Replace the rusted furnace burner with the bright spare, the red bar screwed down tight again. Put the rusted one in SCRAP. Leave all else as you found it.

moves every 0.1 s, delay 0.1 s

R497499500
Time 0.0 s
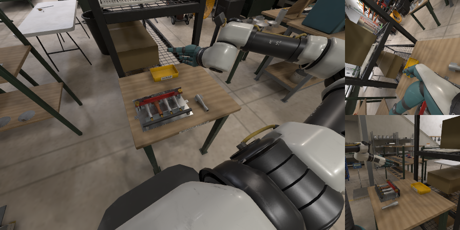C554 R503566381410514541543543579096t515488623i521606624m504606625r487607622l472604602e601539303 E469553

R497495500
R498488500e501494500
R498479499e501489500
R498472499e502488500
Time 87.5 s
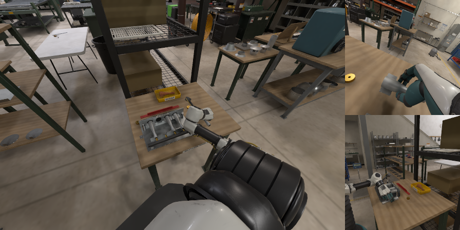C548 R548654389502594535591484539019t514527624i524563626m506560625r490541558l479540553e572615296 E458547

R468472500498500504500
R459483494499500503500r500501498
R451492489499500503500
R446497486499500503500
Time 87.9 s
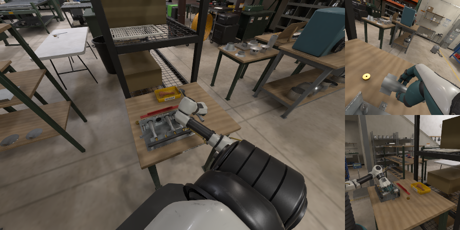C548 R535645388496595532592490539019t514527624i524563626m506560625r490542556l478541551e564617300 E458547

R445499485499500503500
R445499485499500502500
R445498485499500502500
R446499485499500503500
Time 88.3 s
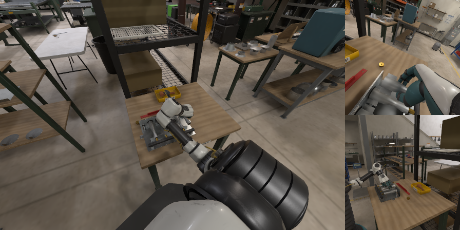C548 R513645382493595531592494539019t514527624i524563626m506560625r490542556l478541551e538628295 E458547

R446499484499500503500
R447499485499500503500
R453503487499500503500
R461508489
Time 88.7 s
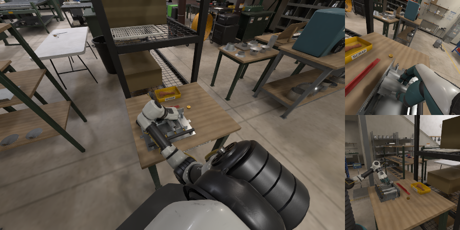C548 R491645376490595529592498539019t514527624i524563626m506560625r490542556l478541551e514630290 E458547

R474513492
R484513495
R493510497t505529489m500489495r499501500l500501500
R496504498500500501500
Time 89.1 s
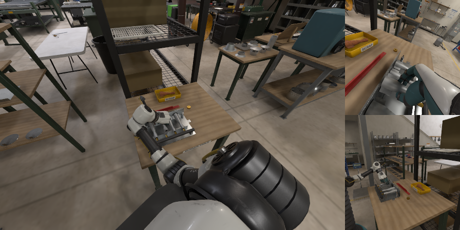C548 R481650374489595528592499539019t514527624i524563626m506560625r490542556l478541551e505629286 E458547

hold
hold
R500499499
hold
hold
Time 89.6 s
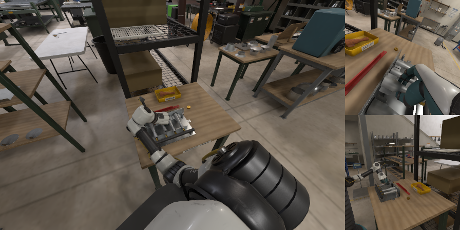C548 R481651374488595528592500539019t515527624i524563626m507561625r490543556l478542551e504629285 E458547

hold
R500497498
R501497498
hold
R501498498
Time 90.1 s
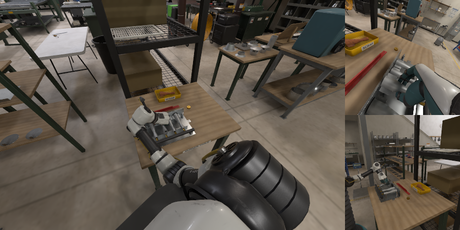C548 R481651374488595528592500539019t515527624i524563626m507561625r490543556l478542551e504629285 E458547

hold
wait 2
R500504500498500502500
R500511501497500503500
R500514501497501503500
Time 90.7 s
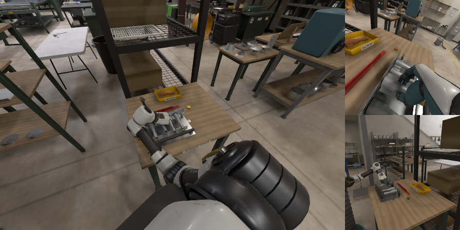C548 R481652374487595527592501539019t515527624i524563626m507561625r490543556l478542551e505629285 E458547

R500513500
R500510500499500501500
R500508499
R499506499
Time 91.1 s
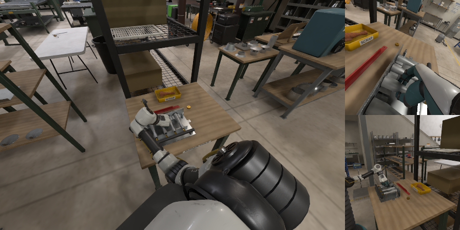C548 R481658374485596524592505538019t515527624i524563626m507561625r490543556l478542551e506630286 E458547

R499505498
hold
R500499499
Rt505528490i497484494
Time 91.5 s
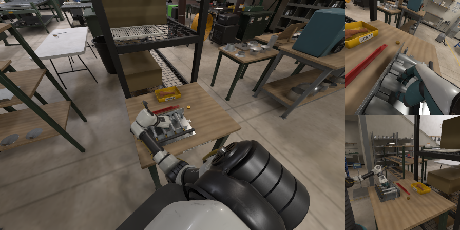C548 R481661374484596524592505538019t515528624i524563626m507561625r490543556l478542551e507630286 E458547

hold
hold
R500499499t502515496i499492497m499494498
Rt499500500i501500500m500500501
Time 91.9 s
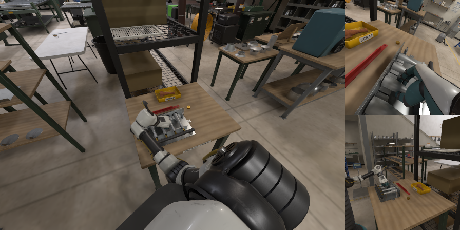C548 R481661374484596524592506538019t516527624i523563626m507561625r490543556l478542551e507630286 E458547

Rt500498500i500502500m500502500
R500497499t500496500i500504500m500504500
R500486499t500494499i499508499m500510499r500499502l500499501
R499474499r500500504l501498505
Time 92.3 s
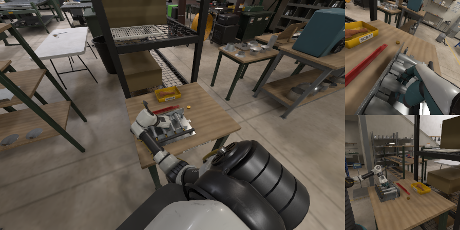C548 R481661374484596524592506538025t516525624i524566626m507563625r490543556l478542551e507630286 E458547

R499465502501497499500t500499500i500504500r500499505l500499503
R498465504501494498500m499501500r500499503l501499505
R498471509502489497500i500499500r500497504l501499504
R498480513502484496500
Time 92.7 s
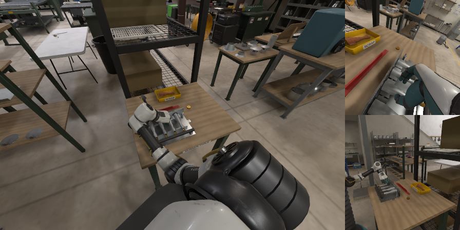C548 R481649375484596524591504542036t515521624i524572625m507571625r490542561l478540555e505629288 E458547

R499486516502482495500i500499500r500499503l500499502
R498489516502482496500t499501500r500500502l500500501
R497490516503481496500l500500501
R497490515503481496500r500500502
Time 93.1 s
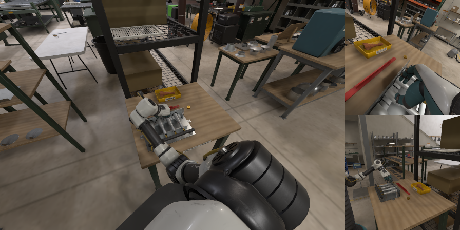C548 R480643382484596523578498562034t515522624i524571625m506571625r490540564l478539559e507628291 E458547

R497491515503481495500
R498492516502482495500
R498494516502482496500
R498495516502481496500
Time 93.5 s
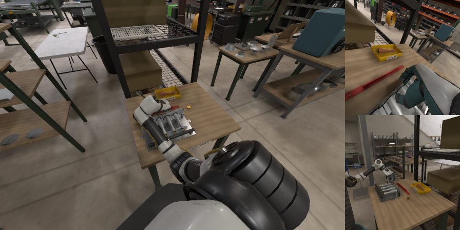C548 R479640388485596522559491580033t515523624i524571625m506571625r490540566l478539560e511628295 E458547

R497497516502481496500
R497499516501482495500
R497500516501482495500
R497501516500481495500
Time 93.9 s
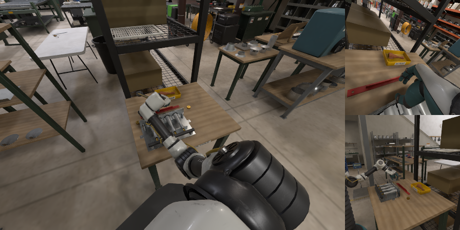C548 R478640396485597520535487593033t515523624i524571625m506571625r490540566l478539560e516626299 E458547

R498503516500481495500
R498505516500482495500
R498507515500482495500
R497507516500482495500
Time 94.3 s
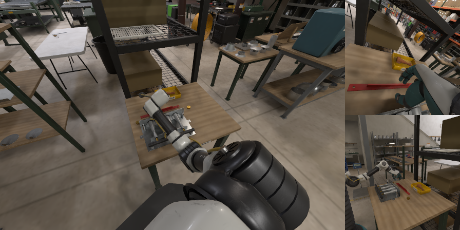C548 R477642402488598516509485599033t515523624i524571625m506571625r490540566l478539560e520624305 E458547

R497508516500482495500
R497508515499482495500
R497507515499482495500
R498506514500484495500
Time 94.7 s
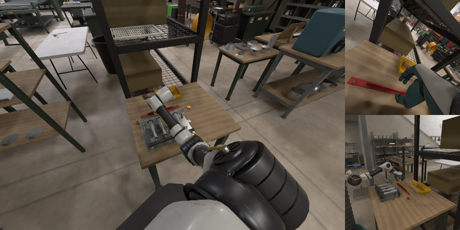C548 R476646409492599512482487597033t515523624i524571625m506571625r490540566l478539560e521620310 E458547

R498505510500487496500
R499503506500491497500
R499501503500495498500
hold
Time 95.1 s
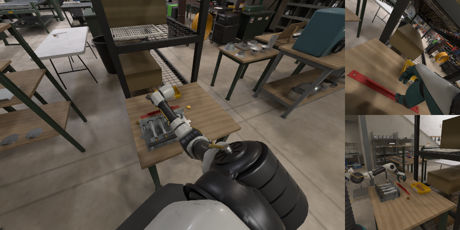C548 R475649414496599510463489592033t515523624i524571625m506571625r490540566l478539560e520616315 E458547

R499498499500499500500
hold
hold
R501511498t500505500i500495500m500496500
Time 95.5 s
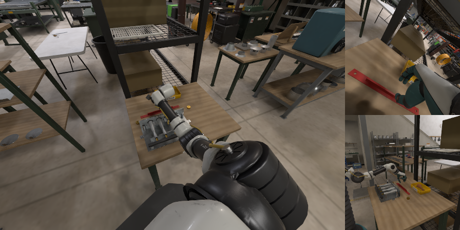C548 R475649415496599510461490591033t515523624i524571625m506571625r490540566l478539560e519616316 E458547

R501524498
R500531497i500495500m500496500
R500525499t500503500m500499500
R500519499t501511497i499494498m500495498r500501498l501500498
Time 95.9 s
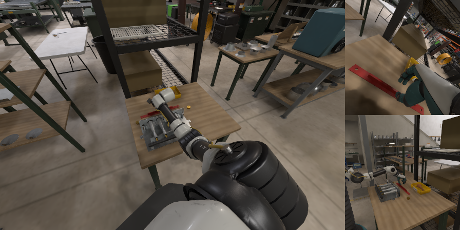C548 R475657414496600509461490591024t515527624i524566625m506567625r490540566l478539560e519617314 E458547

R500513498t501504499i500497499m500498499r500501500l501500500
R500506498t501513496i499493498m500494498r500501498l500500498
R500503498t500499501i500501501m500501501r500500501l500500501
Rt501508498i500497499m500496499r500500498l500500499
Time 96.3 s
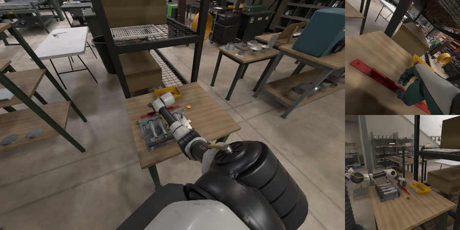C548 R475664414496599509461490591013t516535623i523561624m506563624r490540565l479539559e518617314 E458547

Rt499490503i501505502m500503502r500500501l500500501
Rt499492502i501504501r500500501
Rt499491502
hold
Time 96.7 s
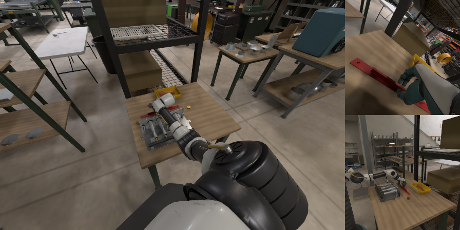C548 R475665414496599509461490591017t515532624i524563625m506564625r490540565l478539559e518617314 E458547

Rt500505500i500495500m500495500
hold
Ri500495500m500495500
Rt500504500i500494500m500495500
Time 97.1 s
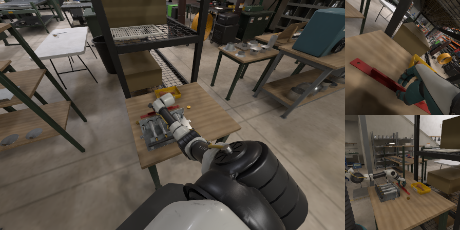C548 R475665414496599509461490591014t515533624i524561626m506561625r490540566l478539559e518617314 E458547

Rt500504500i500495500m500495500
Rt500504500i500494500m500495500
Rt500504500i500498500m500494500
Rt501509497i499495498m500496498
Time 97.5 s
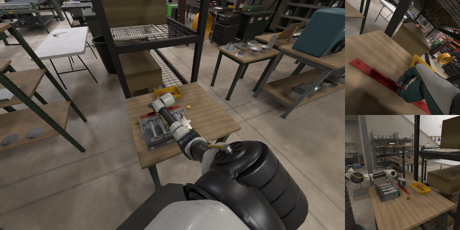C548 R475665414496599509461490591004t515537625i524556626m506556626r490540566l478539559e518617314 E458547

Rt504529486i496485493m499487492r500500498l501500498
Rt507545471i494477487m498479485r500500497
Rt508548465i493474485m498476483l501501497
Rt508547466i493473485m498475483r500500497
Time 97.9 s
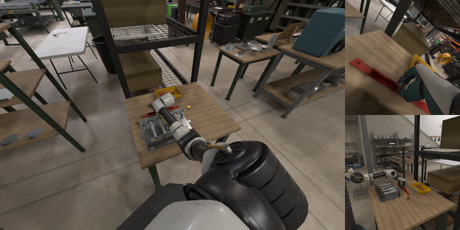C548 R475665414496599509461490591000t515540624i524554625m506554625r490540564l479539558e518617314 E458547

R500494499r500500497l501500498
R500487499l500500498
R500476499r500500497l500500498
R500466498
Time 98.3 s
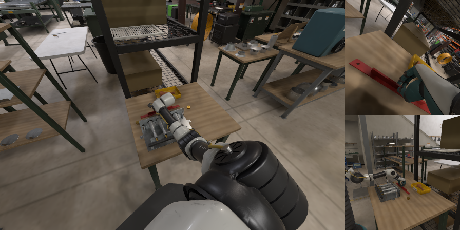C548 R475663414496599509461490591000t515540623i524554625m506554625r490540561l479540555e518617314 E458547

R500458497t508546467r500501497l500501498
R501456496
R502460490
R505471481r500501498l500501498
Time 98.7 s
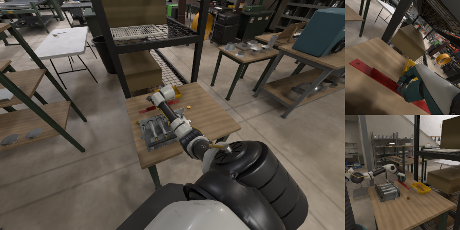C548 R475649414496599510461489591000t515540623i524554625m506554625r490541558l478541553e520616315 E458547

R508483470
R511492461
R512497455r499501499
R513498454
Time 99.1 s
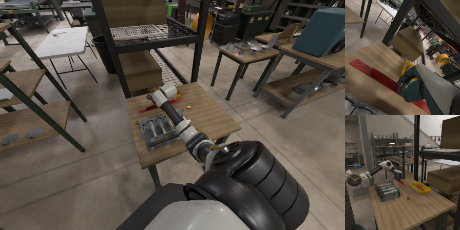C548 R478641403496599510461489591000t515540623i524554625m506554625r490542556l478542551e528620310 E458547

R511499459
R509502467
R505506478
R503509488
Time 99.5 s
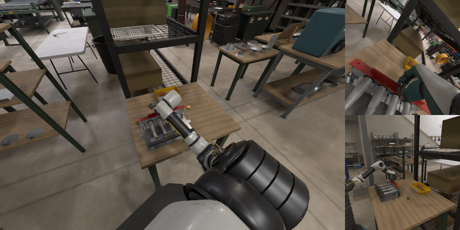C548 R483642388496599510461489591000t515540623i524554625m506554625r490542556l478542551e539626301 E458547

R500509495
R500506498
hold
hold
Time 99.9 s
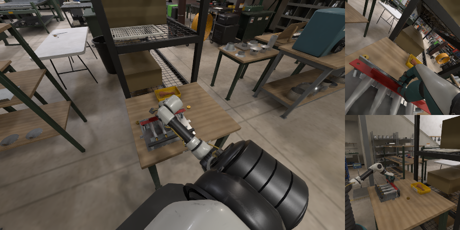C548 R484646385496599509461490592000t515540623i524554625m506554625r490542556l478542551e541627298 E458547

hold
R500499498502501501500
R500501497503501502500
R500502497
R500500499
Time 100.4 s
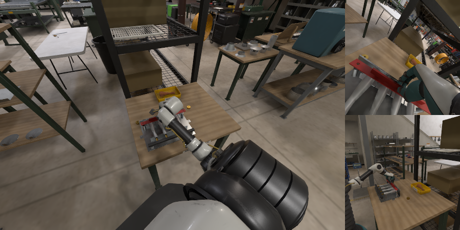C548 R484647384495599511462488592000t515540623i524554625m506554625r490542556l478542551e542627296 E458547

R501500500
hold
R499499500
R498498500
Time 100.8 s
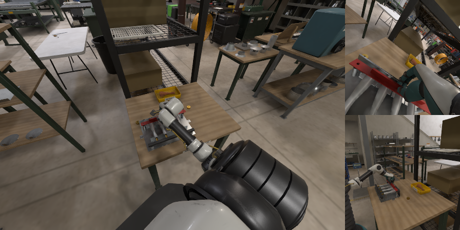C548 R484647385494599512462487592000t515540623i524554625m506554625r490542556l478542551e543627296 E458547

R497498499
R497498498
R498499496
R500499496
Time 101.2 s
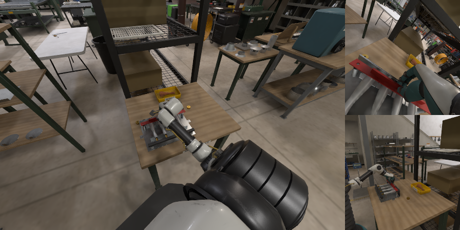C548 R483648385494599512462487592000t515540623i524554625m506554625r490542556l478542551e542628296 E458547

R501499496
R502498498
R501498499
R499499501
